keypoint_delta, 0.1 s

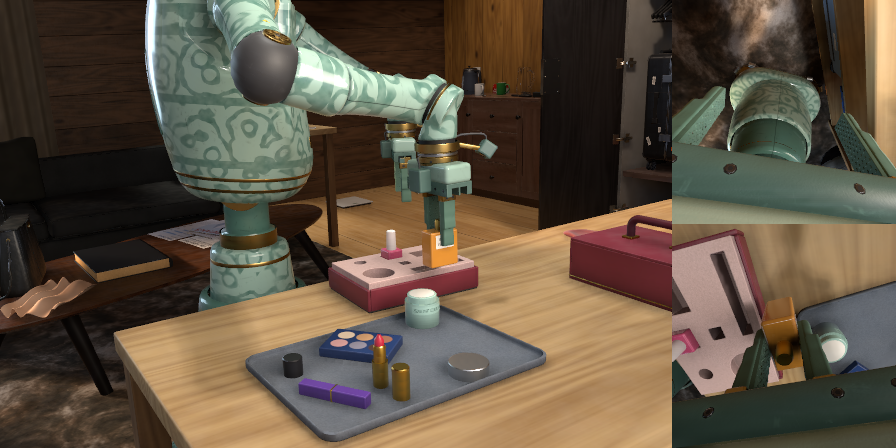R 153 276 1013, 2 100 -1, 44 -2 -90, 27. L 134 280 1421, 0 100 0, 2 0 -100, 110. Base. Camera 394, -1 24 97, 100 5 0

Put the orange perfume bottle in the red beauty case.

R499498552504500492494500509 L500500500500500500500500500 B500500500
